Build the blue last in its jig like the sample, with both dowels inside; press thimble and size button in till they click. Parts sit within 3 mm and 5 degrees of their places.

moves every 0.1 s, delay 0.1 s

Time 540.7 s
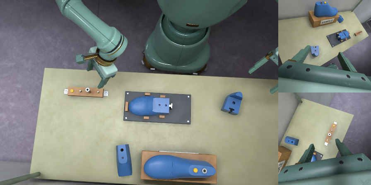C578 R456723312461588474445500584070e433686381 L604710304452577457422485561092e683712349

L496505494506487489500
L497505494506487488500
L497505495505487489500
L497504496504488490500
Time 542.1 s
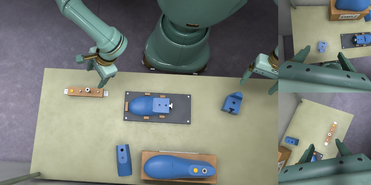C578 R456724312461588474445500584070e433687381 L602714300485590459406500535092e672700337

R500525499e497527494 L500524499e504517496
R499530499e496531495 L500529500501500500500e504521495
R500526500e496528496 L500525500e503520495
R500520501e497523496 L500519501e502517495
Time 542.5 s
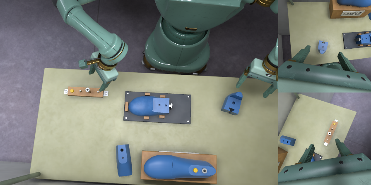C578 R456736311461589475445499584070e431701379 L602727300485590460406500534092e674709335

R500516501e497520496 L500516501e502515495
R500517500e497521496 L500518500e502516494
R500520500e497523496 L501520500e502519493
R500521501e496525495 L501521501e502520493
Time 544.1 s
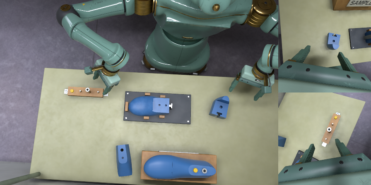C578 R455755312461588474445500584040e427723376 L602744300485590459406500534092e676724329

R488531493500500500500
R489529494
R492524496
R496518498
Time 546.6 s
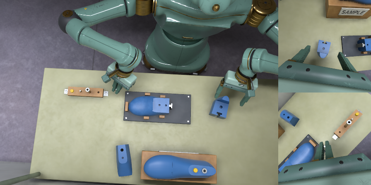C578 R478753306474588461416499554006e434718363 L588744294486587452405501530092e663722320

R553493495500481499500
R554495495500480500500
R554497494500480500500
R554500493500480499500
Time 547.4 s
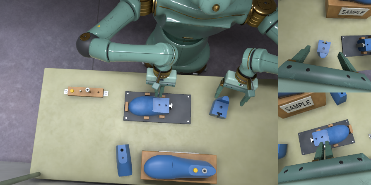C578 R521752300498589454400499503006e454717340 L588744294486587452405501530092e663722320

R512509494499493500500
R504506497
hold
hold
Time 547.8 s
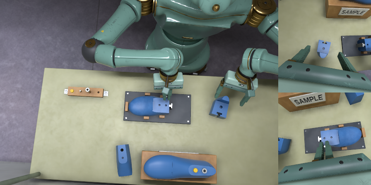C578 R526755298502588453400499495006e455719338 L588744294486587452405501530092e663722320

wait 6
L501499501
hold
hold
hold
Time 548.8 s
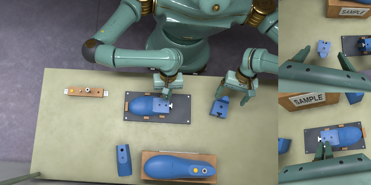C578 R526755298502588453400500495006e455719338 L588744294486587452405501530092e663722320

R500499499
R500500497
R500500496
R501501495
R501501495
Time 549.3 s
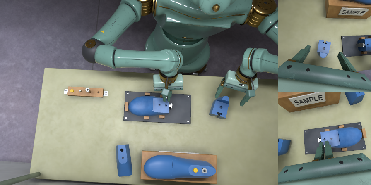C578 R526755297502588453400500495006e455720338 L588744294486587452405501530092e663722320

R501501495
R500501495
R500501495
R500501495
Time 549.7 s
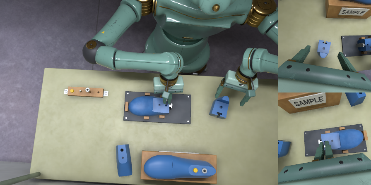C578 R526756294502588453400500495006e456720337 L588744294486587452405501530092e663722320

R501501495
R501501495
R500501495
R500501495
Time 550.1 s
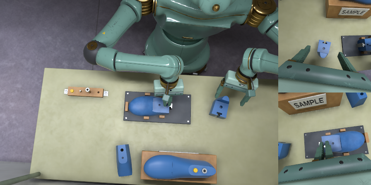C578 R526757292502588453400500495006e457721337 L588744294486587452405501530092e663722320

R500502497
R500504499
R500505500500500499500
R500505501
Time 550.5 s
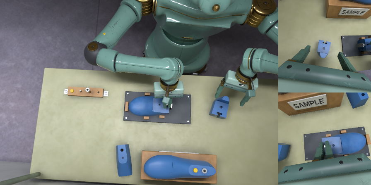C578 R526758290502588453400500495006e457722336 L588744294486587452405501530092e663722320

R500505501
R500508501
R500500500500500500500
R500500500501500500500
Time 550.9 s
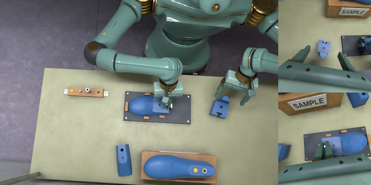C578 R526759291503588452400500495007e456722337 L588744295486587452405501530092e663722320

hold
hold
hold
hold
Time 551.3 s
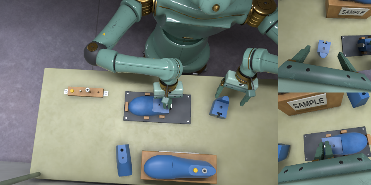C578 R526759290503588452400500495006e456722336 L588744294486587452405501530092e663722320

R500496506501500500500
R500493511
R500494514
R500498513
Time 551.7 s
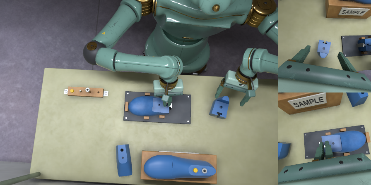C578 R526757293503588453400501495006e456721337 L588744294486587452405501530092e663722320

R500500508
hold
R500499501
hold
hold
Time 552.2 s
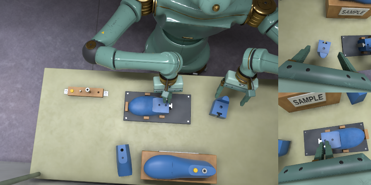C578 R526757296503588453400500495006e455721337 L588744294486587452405501530092e663722320

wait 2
R500500500
R500500497500499501500
R500500495
R500499495
R500499495
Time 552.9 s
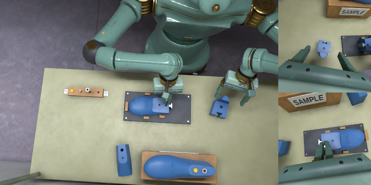C578 R526757295502589454400500494006e456721337 L588744294486587452405501530092e663722320

R500500495
R500500494
R500500494
R500500496
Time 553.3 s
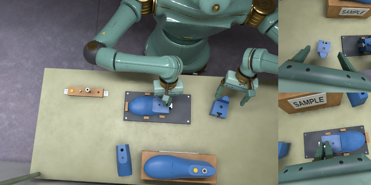C578 R526757292502589454400500494006e456721337 L588744294486587452405501530092e663722320

R500502498
R500504499
R500505500
R500505501
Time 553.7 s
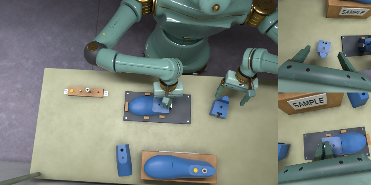C578 R526759290502588453400500494006e457722336 L588744294486587452405501530092e663722320

R500507501
R500500500500500500500
hold
hold
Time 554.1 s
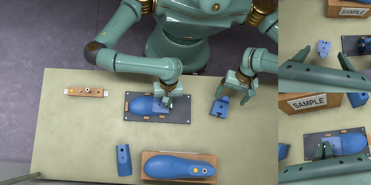C578 R526759290502588452400499494006e456722337 L588744294486587452405501530092e663722320

hold
hold
hold
R501499502501500500500
R501498502502500500500
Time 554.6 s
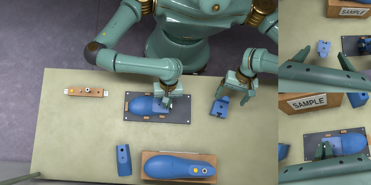C578 R526759291502588453400499494006e457722336 L588744294486587452405501530092e663722320

R500498502502500500500
R499498502502500500500
R499498501502500500500
hold
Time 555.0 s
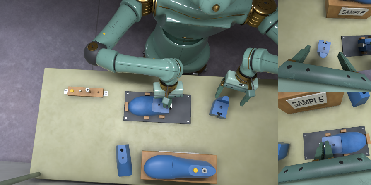C578 R526758291502590456400500494006e457721336 L588744294486587452405501530092e663722320

hold
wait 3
R500501501
R500503501
R500505501
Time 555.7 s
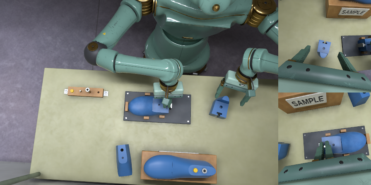C578 R526759291502590456400500494006e457722336 L588744294486587452405501530092e663722320

R500505500
R500506500
R500506500
R500506501
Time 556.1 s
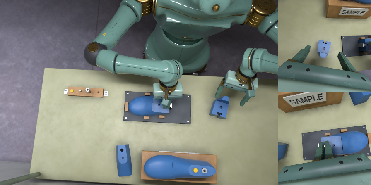C578 R526761291502590456400500494006e457723336 L588744294486587452405501530092e663722320

R500504501
R500502501
hold
hold
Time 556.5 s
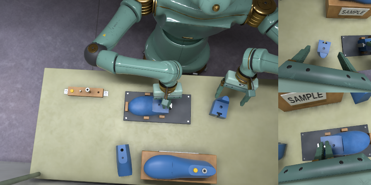C578 R526763291502590456400500494006e456724336 L588744294486587452405501530092e663722320

R500500500500500500512
hold
hold
hold
R500496501500500500507 L500502500
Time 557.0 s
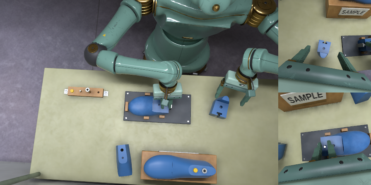C578 R526763291502590456400500494018e456724336 L588744294486587452405501530092e663722320

R498488502 L499509498
R491481503 L498518496
R476481506499498500500 L498527495
R461486510499497500500 L497532493
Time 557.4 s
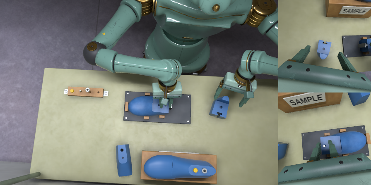C578 R523758292502590456400500494025e453721340 L587749293486587453405501530092e663727319

R453491512499496500500 L496534493
R450495513499495500500 L497532494
R450498513499494500500 L499527496
R450498513499494500500 L499521498
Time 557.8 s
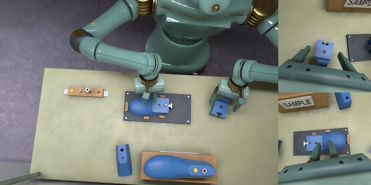C578 R506754296505589455401500488025e440723352 L586762290486587453405501530092e663733319

R450499513499494500500 L500516500
R450500513499495500500 L500512501500500500460
R450500513499495500500 L500505500500500501460
R450501513499494500500 L500501500500500501460
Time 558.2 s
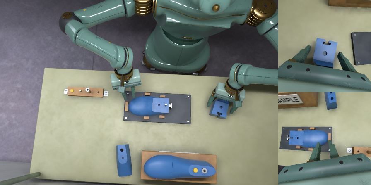C578 R482754301511588454402501479025e426728378 L586770289486587453405500530065e664738320

R450502513499494500500 L500500500500500500490
R450502513499494500500 L500500501500500500490
R451502513499495500500 L500500501500500500490
R451502513499495500500
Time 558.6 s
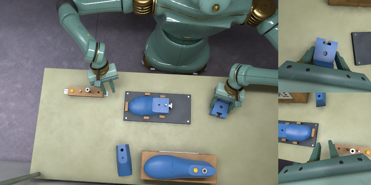C578 R461755307516587453405501470025e423730396 L586770289485587452405500530065e664738320

R451502513499494500500
R451503513499495501500
R455503512499496501500
R461502511499497500500
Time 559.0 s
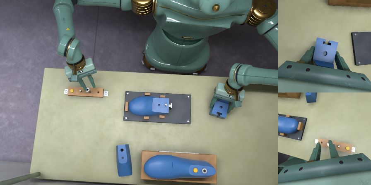C578 R441756312519586453407500463025e423730407 L586770289485587452405500530065e664738320

R472501508
R482501505
R492500502
hold
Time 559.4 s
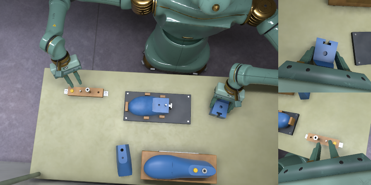C578 R430757314521586453408500461025e424730410 L586770289485587453405500530065e664738320

hold
R501500500
hold
hold
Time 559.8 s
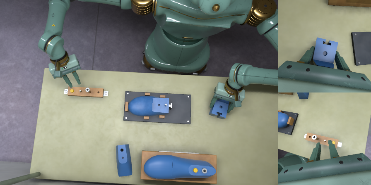C578 R430757314520586453408500461025e424730410 L586770289485587452405500530065e664738320

hold
R502506498 L499493500500501500500
R504514494 L498486500500503500500
R505521491 L494482500500508500500
R505523490 L490483501499513500500
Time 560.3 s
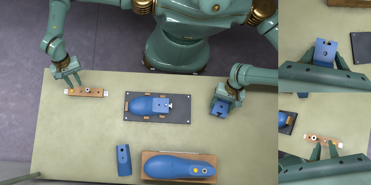C578 R431761312520586453408500461025e424730409 L585767289484587453406500533065e664736320

R504522492 L485485501499516501500
R503517495 L481486501500518501500
R502513498 L479487501500519500500
R501509500 L478488501500519500500
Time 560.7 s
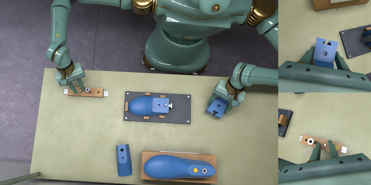C578 R432770309520586453408500461025e423731407 L578761289473587458417500555065e661735318

R500505501 L478489502500519501500
R500501501500500500474 L478489502500520501500
L478490502500520501500
R500499501 L478491502500519500500
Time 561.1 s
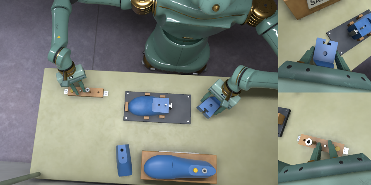C578 R432772309520586453408500461007e423731407 L570757290463587467433500574065e657734316

L478491502500519500500
L478491503500519501500
L478492503500519501500
L478492503500519501500
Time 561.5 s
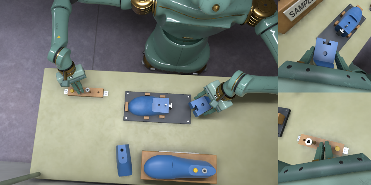C578 R432772309520586453408500461006e423731408 L559754291454587481460499592065e649733312

L478493503500519501500
L479494502500518500500
L482495502500516500500
L484497502500514501500
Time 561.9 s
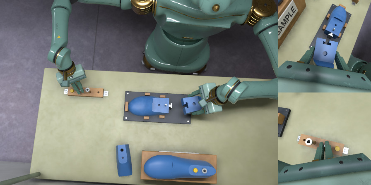C578 R432772309520586453408500461006e423731408 L551751291451587492483499599065e643732310

L489498502499510501500
L493499502500507500500
L495499501500505500500
L496500501500504500500
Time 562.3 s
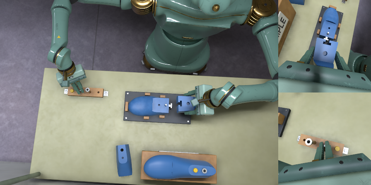C578 R432772309520586453408500461006e423731408 L546751291450587501500499600065e637731309

L497501501500503500500
L497500502500503500500
hold
L500499501
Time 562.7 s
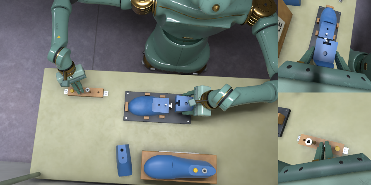C578 R432772309520586453408500461006e423731408 L544752292450587504505499600065e635731308

hold
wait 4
L499499500
L497500500
L495501501499500500500
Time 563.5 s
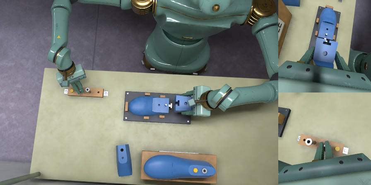C578 R432772309520586453408500461006e423731408 L544752292450587503505499600065e635731308

L495501501
L495501500
L495501500
L495501500
